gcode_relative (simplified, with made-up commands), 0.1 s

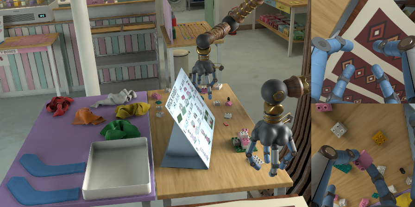R 524 -159 119, 1 0 -100, 100 9 1, 26, tips 0 -24 179, 116 0 177, 0 22 178, -115 0 177. L 449 692 160, 0 0 -100, -99 15 0, 60, tips 0 40 179, 40 0 179, 0 -40 179, -40 0 179. Base. Camera 858 1739 909, -2 -91 -41, -99 6 -8

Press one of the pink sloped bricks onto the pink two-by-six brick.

T1 G91 G1 X-9.9 Y21.5 Z1.7 A0.0 B-0.3 C0.6 S11.6
T2 G91 G1 X0.3 Y0.2 Z-0.3
